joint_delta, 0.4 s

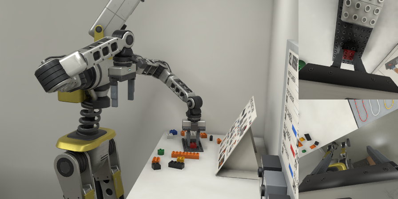R joints 113 68 -78 134 -59 107 -109, 269 -241 369, 0 0 -100, 0 -100 0, 110. L joints 21 79 -52 106 -110 64 -40, 321 411 26, 0 0 -100, 92 39 0, 31. Torso joints 475. Base. Camera 934 -1533 687, -39 89 -21, 91 40 1

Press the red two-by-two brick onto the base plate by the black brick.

R501499501499501501500500 L499502500504499499503519 B500500500
